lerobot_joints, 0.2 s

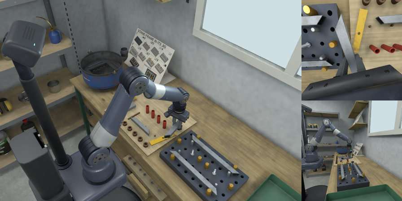R joints 5 42 82 0 57 -20, 542 -43 117, -1 0 -100, -25 97 0, 24. Torso joints 463. Base. Camera -157 -660 1169, 46 56 -68, 78 -63 1
{"j1.pos": 5.3, "j2.pos": 41.8, "j3.pos": 81.5, "j4.pos": 0.2, "j5.pos": 56.9, "j6.pos": -20.0, "grip.pos": 22, "t1.pos": 463.5, "forward.pos": 0.0, "left.pos": 0.0, "turn_left.pos": 0.0}

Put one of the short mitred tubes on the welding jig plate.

{"j1.pos": 10.0, "j2.pos": 42.0, "j3.pos": 81.4, "j4.pos": 0.3, "j5.pos": 56.9, "j6.pos": -16.2, "grip.pos": 0, "t1.pos": 463.5, "forward.pos": 0.0, "left.pos": -0.1, "turn_left.pos": 0.0}
